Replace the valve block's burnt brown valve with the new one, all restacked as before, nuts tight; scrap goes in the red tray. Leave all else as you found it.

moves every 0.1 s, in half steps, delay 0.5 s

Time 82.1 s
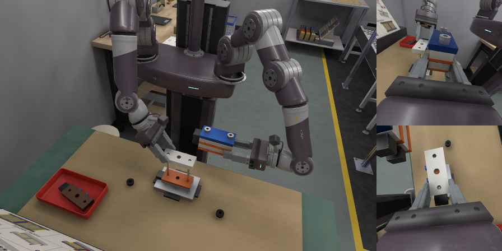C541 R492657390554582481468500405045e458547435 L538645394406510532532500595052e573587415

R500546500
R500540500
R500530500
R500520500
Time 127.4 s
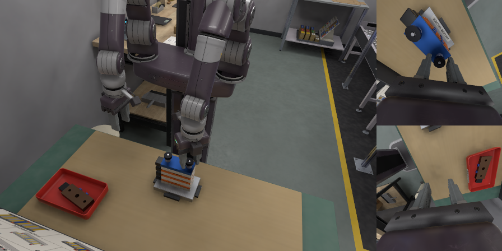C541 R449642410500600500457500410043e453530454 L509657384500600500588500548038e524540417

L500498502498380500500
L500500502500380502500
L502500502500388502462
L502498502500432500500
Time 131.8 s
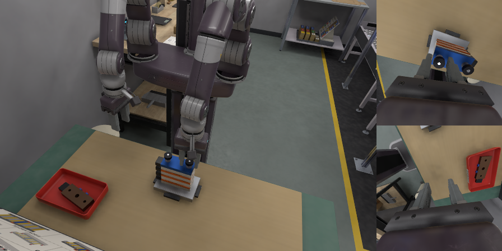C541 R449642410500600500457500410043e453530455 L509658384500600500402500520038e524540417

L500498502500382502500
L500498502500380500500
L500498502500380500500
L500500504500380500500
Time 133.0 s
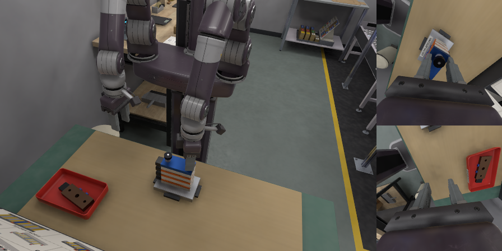C541 R449642410500600500457500410043e453530455 L509658384500600500516500401038e524540417

L500498502502380500500
L500498502502380500500
L500498502500380502500
L500498504498382502500
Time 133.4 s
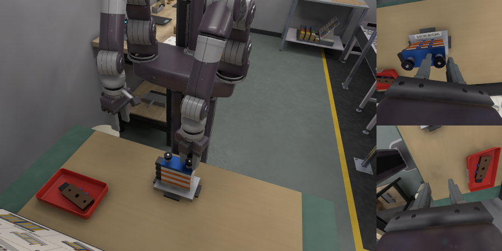C541 R449642410500600500457500410043e453530455 L509658384500600500587500451038e524540418

L500498502500382500500
L500498502500380500500
L500500502500380502500
L500500502500380502500
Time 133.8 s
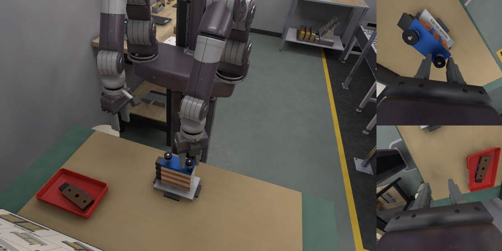C541 R449642410500600500457500410043e453530455 L509658384500600500592500538038e524540417

L502498502500380500500
L502498502500382500500
L500498502498382500500
L500498502498406500462
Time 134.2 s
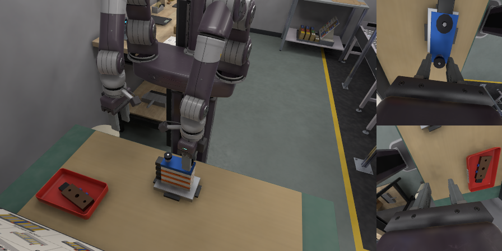C541 R449642410500600500457500410043e453530455 L509657384500600500528500596038e524540418

L500498502500456500500
L500498502500488500500
hold
L500498502500528500500
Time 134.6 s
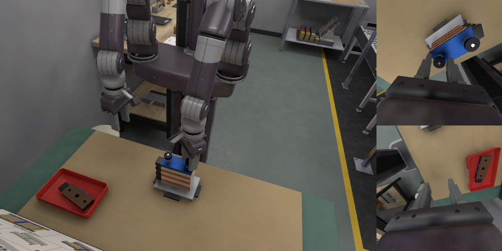C541 R449642410500600500457500410043e453530455 L509658384500600500442500582038e524540418

L500498502500576500500
L500498502500608500500
L500498502500618500500
L500498502500620498500
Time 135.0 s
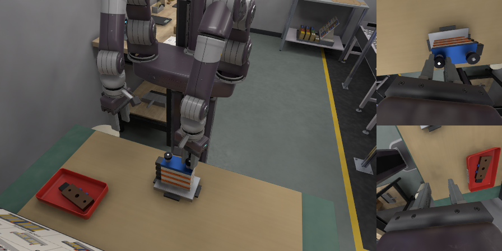C541 R449642410500600500457500410043e453530455 L509658384500600500420500560027e524540418

L500498502500620498500
L500498502500620500500
L500498502500620500500
L500498502500620500500
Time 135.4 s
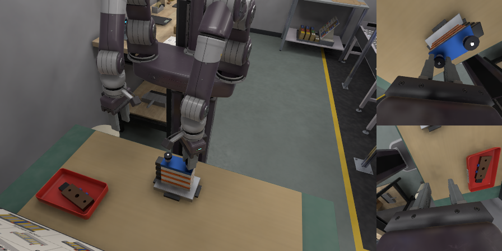C541 R449642410500600500457500410043e453530455 L509658384500600500467500594027e524540418

L500498502498618500500
L500498502498620498500
L500498502498620498500
L500498502500620498500
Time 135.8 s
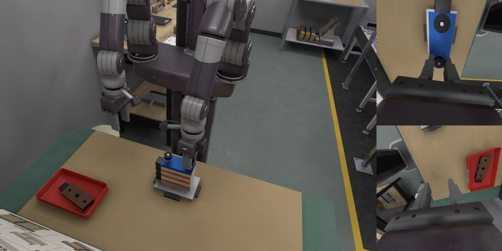C541 R449642410500600500457500410043e453530455 L509658384500600500553500585027e524540418

L500498502500620498500
L500498502500620498500
L500498502500620498500
L500498502498620498500
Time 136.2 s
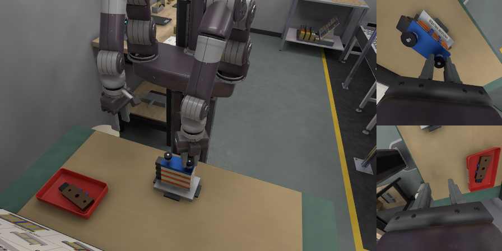C541 R449642410500600500457500410043e453530454 L509658384500600500597500522027e524540418

L498498502498620498500
L498498502498620498500
L498498502498620498500
L498498502498620498500
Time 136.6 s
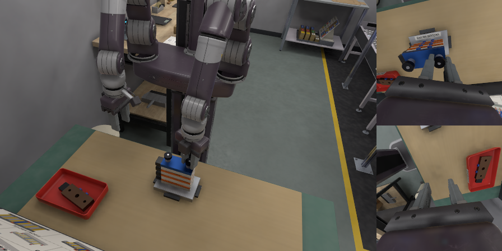C541 R449642410500600500457500410043e453530454 L509658384499600500571501429027e524540418

L498498502498620500500
L498498502498618500500
L498498502498620500500
L498498502498620500500
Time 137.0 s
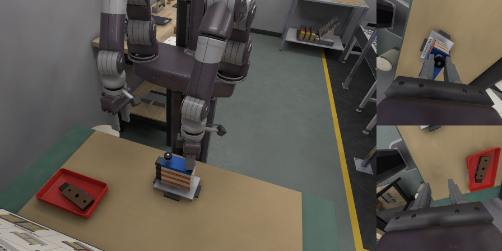C541 R449642410499600500457500410043e453530454 L509658384500600501489501401027e524541418

L500498502500620500500
L500498502500592500500
L500498502500544500500
L500498502500512500500
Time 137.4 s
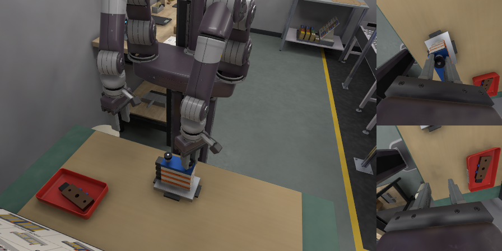C541 R449642410500600500457500410043e453530454 L509658384500600500415501447027e524541418

hold
hold
L500498502500500500511
hold
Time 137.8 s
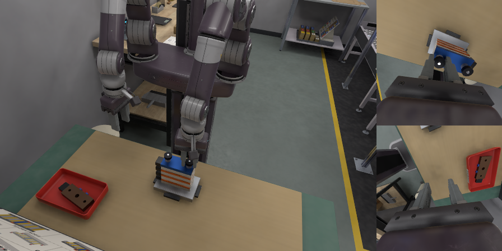C541 R449642410500600500457500410043e453530455 L509658384500600500401500515027e524541418

hold
hold
L500500504500472500500
L500498502500426500500
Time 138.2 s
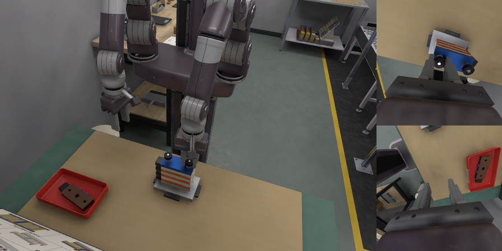C541 R449642410500600500457500410043e453530455 L509658384500600500402500520030e524541418

L500498502500394500500
L500498502498382500500
L500498502498382500500
L500498502500382502500
L500498502500382502500
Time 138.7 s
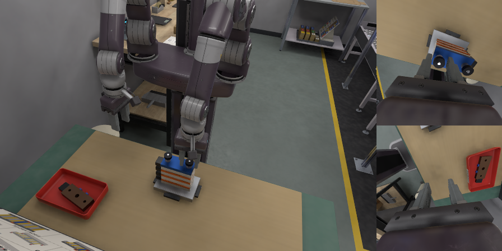C541 R449642410500600500457500410043e453530455 L509658384500600500401500512038e524541418

L500500502500382500500
L500500502500382500500
L500498502500382502500
L500498502500380502500
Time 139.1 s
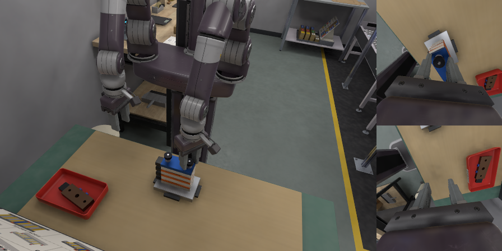C541 R449642410500600500457500410043e453530455 L509658384500600500424500435038e524541418

L502498502500382502500
L502498502500382500500
L500498502500380500500
L498498502500382502500
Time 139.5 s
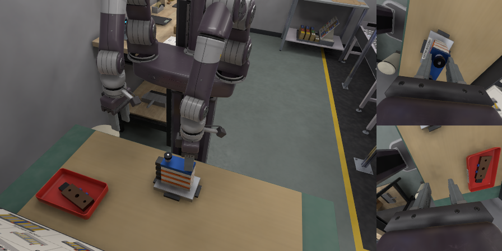C541 R449642410500600500457500410043e453530454 L509658384500600500503500400038e524541418

L500498502500382502500
L502498502500382502500
L500498502500382502500
L500498502500382502500
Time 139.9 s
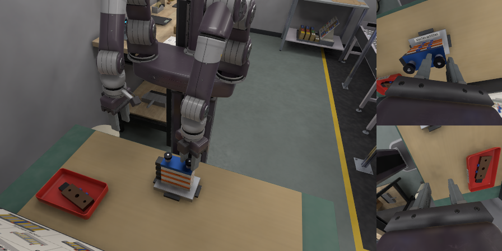C541 R449642410500600500457500410043e453530455 L509658384500600500580500440038e524541418

L500498502500382500500
L500498502500380500500
L500498502500382502500
L500498502500408502462
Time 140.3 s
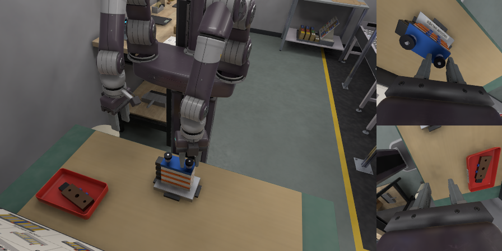C541 R449642410500600500457500410043e453530455 L509658384500600500597500524038e524541418

L502498502500456500500
hold
hold
L500500502498524500500
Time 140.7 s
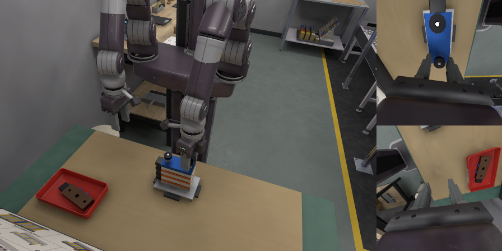C541 R449642410500600500457500410043e453530455 L509658384500600500542500591038e524541418

L500500502498566500500
L500500502500598500500
L500500502498608500500
L500500502498608500500
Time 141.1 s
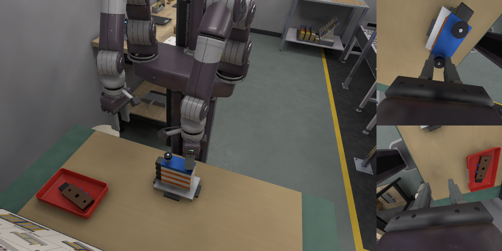C541 R449642410500600500457500410043e453530455 L509658384500600500501500600027e524541418

L500500502498608500500
L500500500498610500500
L500500500500610498500
L500500500498608498500
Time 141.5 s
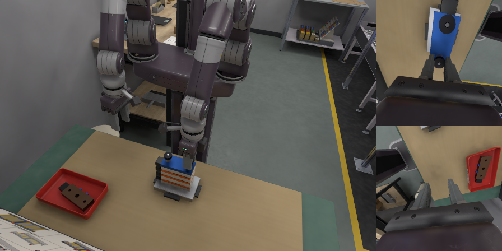C541 R449642410500600500457500410043e453530454 L509658384500600500542500591027e524541418

L500500500498608500500
L500500500500608498500
L500500500500610498500
L498500500498610500500
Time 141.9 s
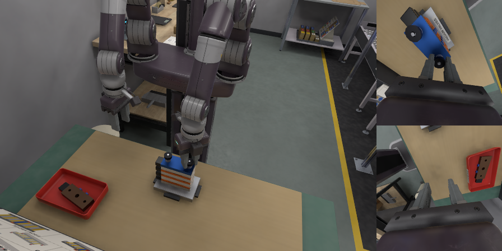C541 R449642410500600500457500410043e453530454 L509658384500600500595500532027e524541418

L498500500498610500500
L498500502498608500500
L498500502498610498500
L498500502498610498500
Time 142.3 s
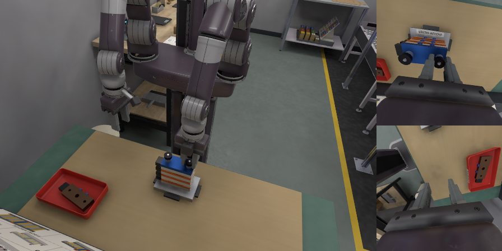C541 R449642410500600500457500410043e453530454 L509658384500600500589500454027e524541418

L498500502498610500500
L498500502498608500500
L500500502500608500500
L500500502500584500500
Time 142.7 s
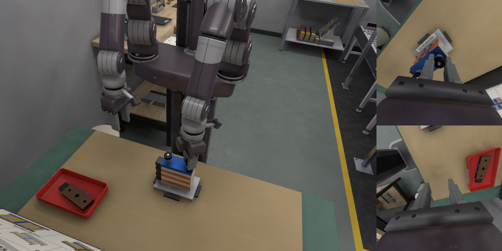C541 R449642410499600500457500410043e453530454 L509658384500600501528501404027e524541418

L502498500498544500500
hold
hold
L500498500500530500500
